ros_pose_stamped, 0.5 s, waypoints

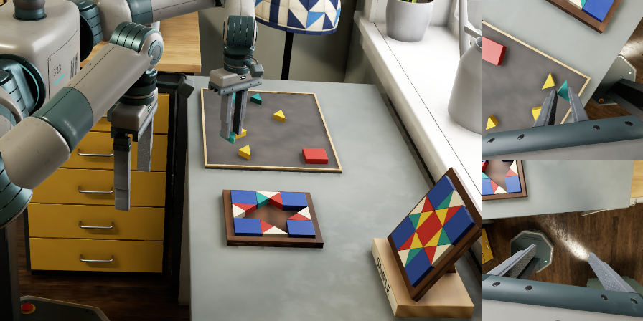R 381 -352 228, 0 0 -100, 0 -100 0, 128. L 474 204 76, -1 0 -100, -66 -75 0, 27. Camera 706 -1547 967, -10 87 -48, 98 16 8
right_pose: {position: {x: 0.3807, y: -0.3515, z: 0.2277}, orientation: {x: 1.000, y: -0.001, z: -0.001, w: 0.001}}
right_gripper: {position: 0.1280}
left_pose: {position: {x: 0.4739, y: 0.2041, z: 0.0763}, orientation: {x: -0.936, y: 0.351, z: 0.003, w: 0.001}}
left_gripper: {position: 0.0265}

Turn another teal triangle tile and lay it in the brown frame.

right_pose: {position: {x: 0.3805, y: -0.3524, z: 0.2271}, orientation: {x: 1.000, y: -0.001, z: -0.001, w: 0.000}}
left_pose: {position: {x: 0.5394, y: -0.0070, z: 0.0713}, orientation: {x: -0.999, y: 0.032, z: 0.000, w: 0.001}}
left_gripper: {position: 0.0215}
